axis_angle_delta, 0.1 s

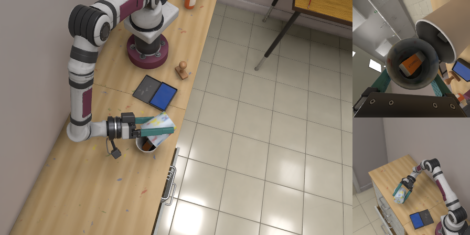R 279 -261 136, 69 70 -20, -60 39 -70, 74. Camera 399 -473 796, -15 35 -92, 81 58 9

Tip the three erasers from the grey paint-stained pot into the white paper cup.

position: 0.0 0.0 0.0; gripper: 6.7
